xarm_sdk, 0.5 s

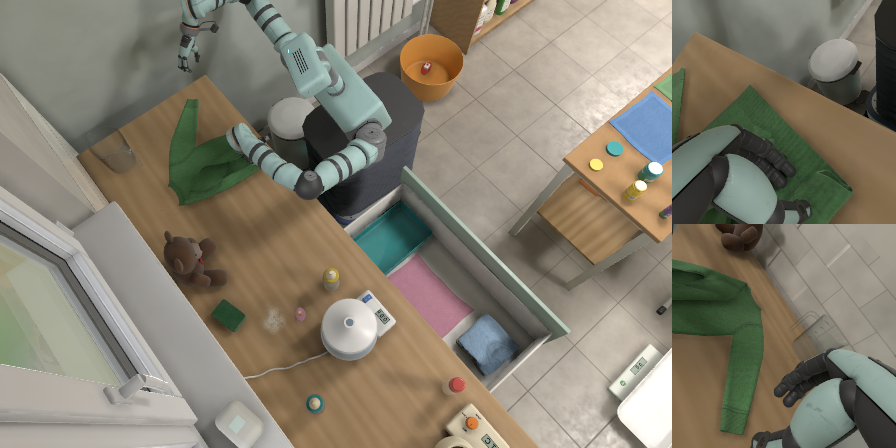R 481 -375 441, 0 0 -100, 93 38 0, 36, tips 13 15 105, 18 63 106, 4 63 105. L 488 -13 281, 3 39 -92, 7 92 39, 23, tips 13 -22 104, 18 -58 105, 3 -57 105. Base. Camera 732 912 1883, -20 -32 -93, -82 57 -1
right.set_servo_cartesian([481.3, -375.3, 441.3, -179.8, -0.2, 112.3])
right.set_gripper_position(379)
right.move_thumb(12.7, 14.5, 104.7)
right.move_index(17.7, 63.2, 105.7)
right.move_middle(3.5, 63.0, 105.4)
left.set_servo_cartesian([487.8, -13.2, 281.4, 157.1, -0.2, 175.4])
left.set_gripper_position(247)
left.move_thumb(12.8, -21.6, 104.3)
left.move_index(17.6, -58.1, 105.2)
left.move_middle(3.4, -57.0, 105.4)
base.move(0.0, 0.0, 0.0)

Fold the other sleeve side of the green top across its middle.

right.set_servo_cartesian([532.1, -369.2, 394.3, -180.0, -0.1, 129.9])
right.set_gripper_position(332)
right.move_thumb(12.7, 17.2, 104.7)
right.move_index(17.7, 61.6, 105.7)
right.move_middle(3.5, 61.3, 105.4)
left.set_servo_cartesian([489.1, -12.0, 319.0, 166.1, -0.1, 178.3])
left.set_gripper_position(242)
left.move_thumb(12.8, -21.2, 104.5)
left.move_index(17.5, -56.7, 105.5)
left.move_middle(3.4, -56.7, 104.8)
base.move(0.1, 0.0, 0.0)
